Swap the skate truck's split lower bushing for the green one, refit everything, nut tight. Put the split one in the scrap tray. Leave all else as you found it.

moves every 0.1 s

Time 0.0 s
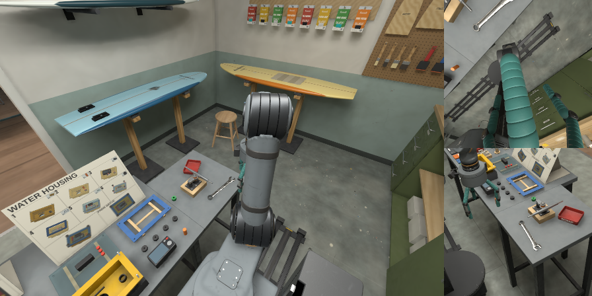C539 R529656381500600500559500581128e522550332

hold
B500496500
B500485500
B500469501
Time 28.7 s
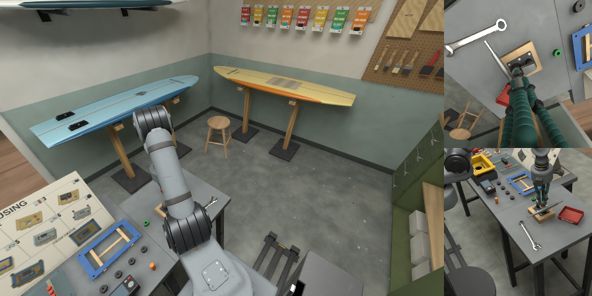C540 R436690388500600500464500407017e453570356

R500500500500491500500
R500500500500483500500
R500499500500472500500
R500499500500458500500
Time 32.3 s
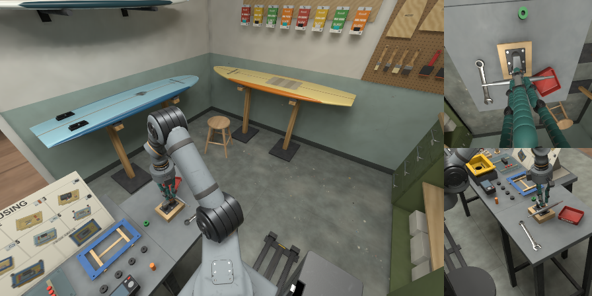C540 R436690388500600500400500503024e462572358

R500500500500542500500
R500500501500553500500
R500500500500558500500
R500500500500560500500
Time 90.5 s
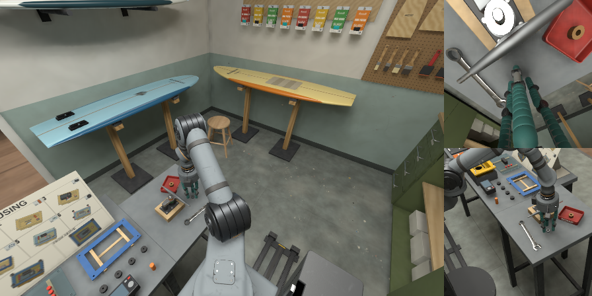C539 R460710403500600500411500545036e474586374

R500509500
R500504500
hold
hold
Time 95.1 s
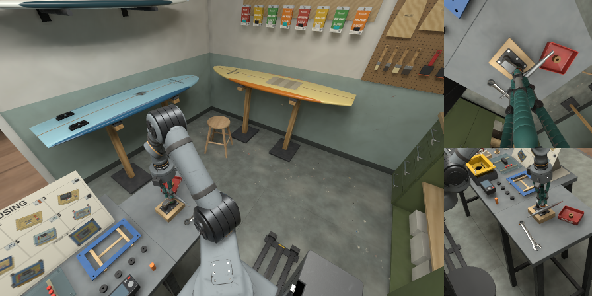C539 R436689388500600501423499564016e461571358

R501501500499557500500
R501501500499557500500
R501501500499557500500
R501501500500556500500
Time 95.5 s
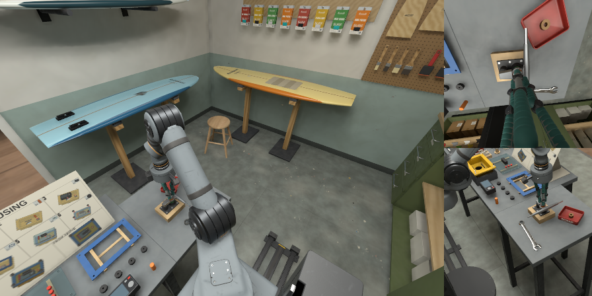C539 R436689388500600500497500600016e460570358

R501501500500556499500
R501501500499557500500e499501502
R501501500499557500500
R501501500499556500500
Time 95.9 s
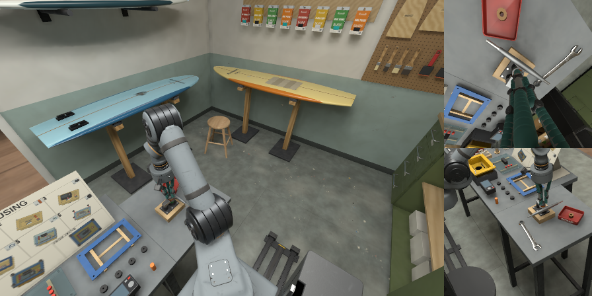C539 R436690388500600500580500560016e458570358

R501501500500557500500
R501501500500557500500
R501501500500556500500
R501501500500556500500
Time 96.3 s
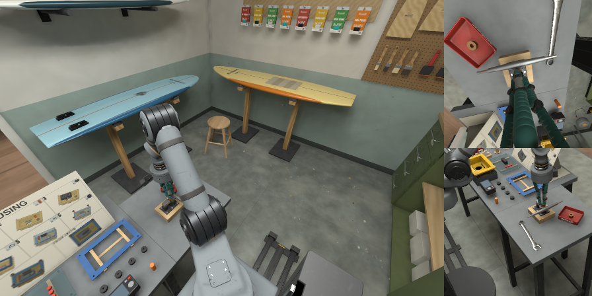C539 R436690388500600500598500480016e457569358

R501501500500557500500
R501501500499557500500
R501501500499556500500
R501501500500556500500
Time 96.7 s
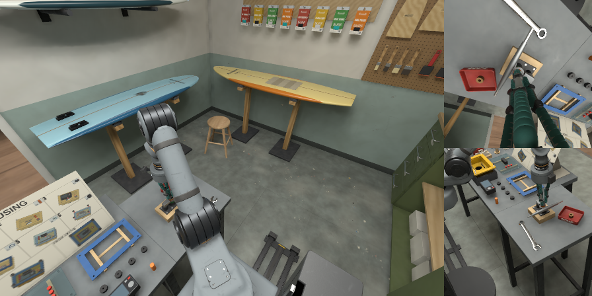C539 R436690388499600500550500413016e455569357

R501501500500557499500
R501501501499557499500
R501501501500556500500
R501501501500556500500
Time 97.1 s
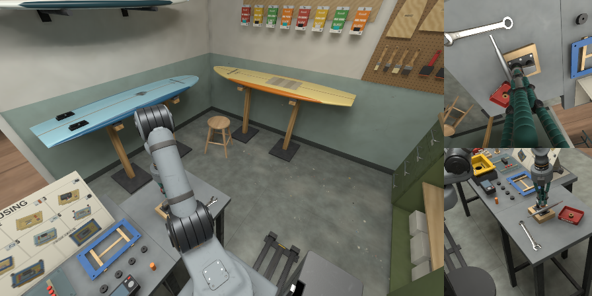C539 R436690388499600500468500405016e454569356

R501501501500553499500
R501501501500533499500
R501501501500512500500
Re503500503
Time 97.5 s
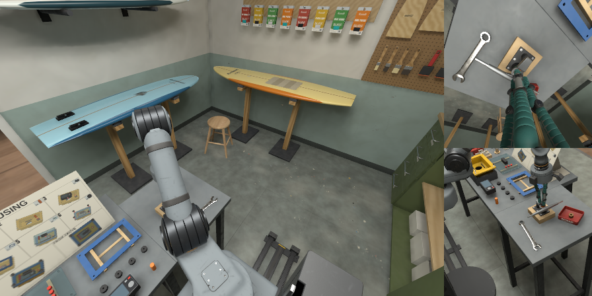C539 R436690388500600500425500434016e453569355

hold
hold
hold
R501501501500498500510
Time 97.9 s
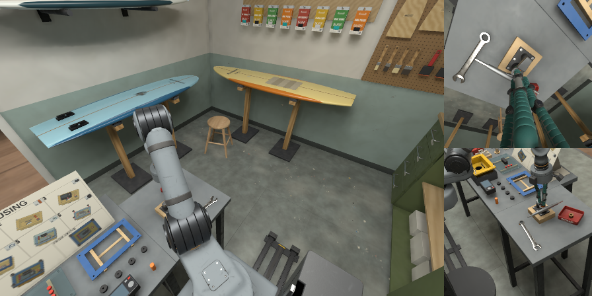C539 R436690388499600500425500434016e453569356

R501501501500496500509
R500500500500494499500
R499500500500490499500
R499500500500482500500
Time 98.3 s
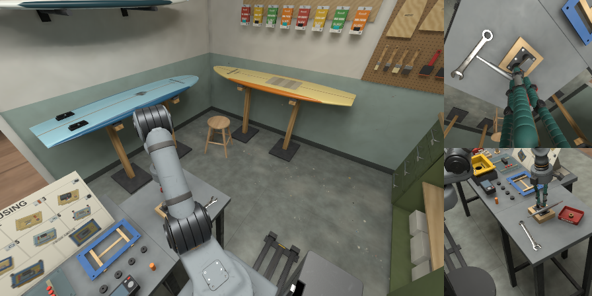C539 R436690388500600500431500427025e453569356

R500500500500472501500
R500499500500458501500
R500500500500447500500
R500500500500442500500
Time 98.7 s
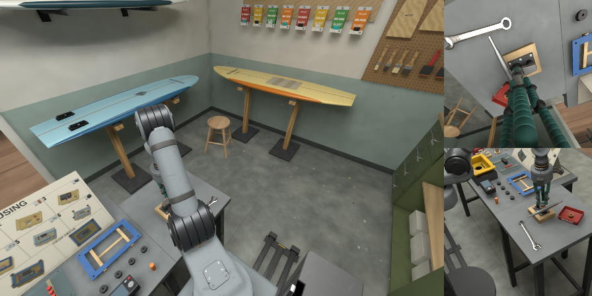C539 R436690388500600500484500401025e454569357

R500500500500440500500
R500500500500440500500
R500500500500441501500
R500500500500441501500
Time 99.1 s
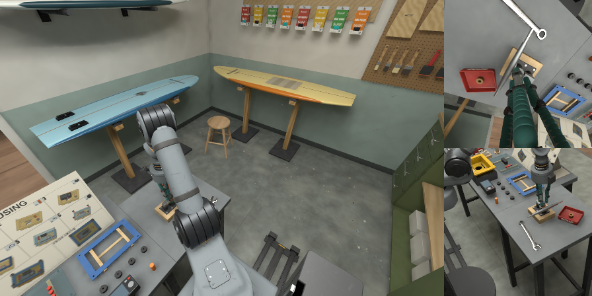C539 R436690388500600500567500426025e455569357

R500500500500441500500
R500500500500441500500
R500500500500441501500
R500499500500440501500
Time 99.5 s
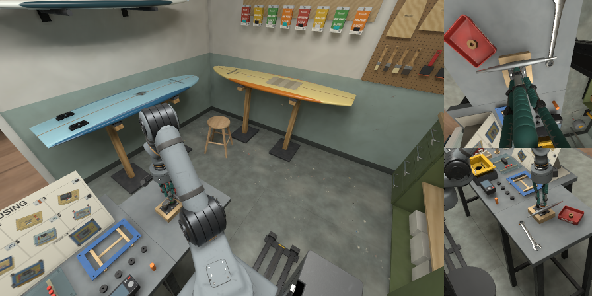C539 R436690388500600500600500505025e457570358

R500499500500440500500
R500500500500441500500
R500501500500441500500
R500500500500440500500
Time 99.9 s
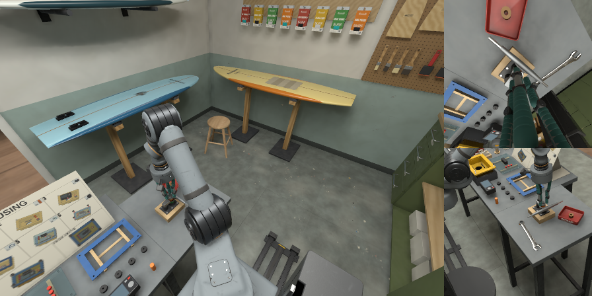C539 R436690388500600500567500574025e459570358

R500500500500440500500
R500500500500441500500
R500500500500441500500
R500500500500440500500
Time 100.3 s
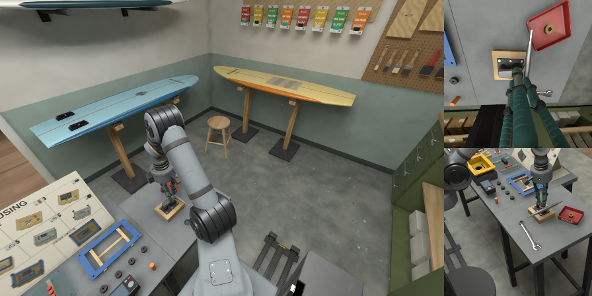C539 R436690388500600500473499596025e460571358

R500500500500440500500
R500500500500441500500
R500500500500445500500
R500500500500465500500
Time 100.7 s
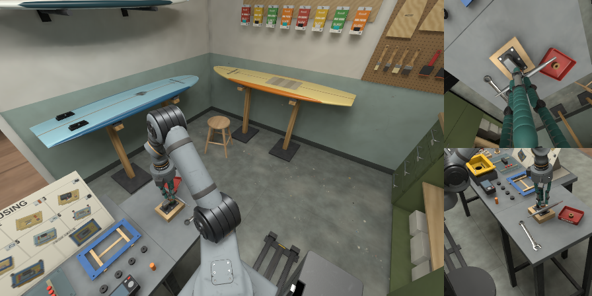C539 R436690388500600500409500541025e461571358

R500500500500487500500
hold
hold
R500500500500502500485
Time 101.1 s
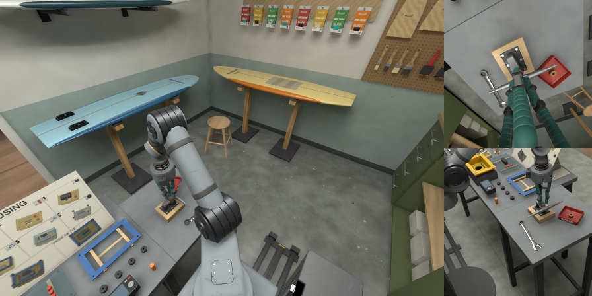C539 R436690388500600500405500531025e462571358

R500500500500503500500
R500500500500506500500
R500500500500509500500
R500500500500517500500e502501500
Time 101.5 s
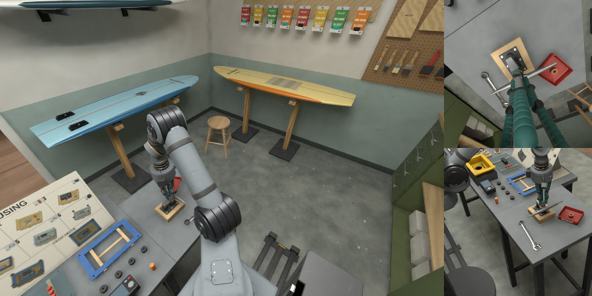C539 R436690388500600500407500537017e461571358

R501500500500528500500
R501500500500541500500
R501500500500551500500
R500500500499555500500
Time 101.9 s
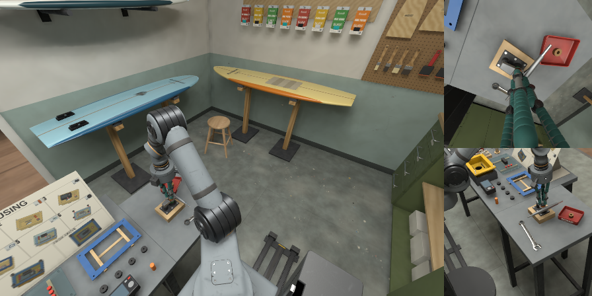C539 R436690388500600501444499583016e461571358

R501500500499556500500
R501500500500556500500
R501500500500556500500
R501500500499556500500
